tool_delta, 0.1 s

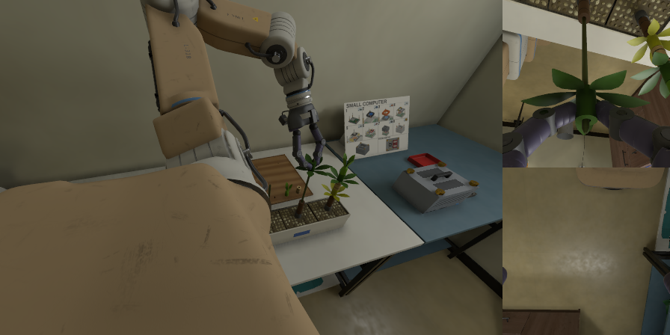R 380 308 -184, 0 100 0, -23 0 97, 126, tips 0 -74 146, 0 74 147. L 160 301 371, 28 87 -41, 82 0 57, 11, tips 0 14 145, 0 -13 145. Base. Head 77 40. Camera 616, 0 65 76, 100 0 0

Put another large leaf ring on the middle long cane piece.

R500500500t500500500i500500500 L520500535500500500489t500487494i500519491 B500500500 E500500
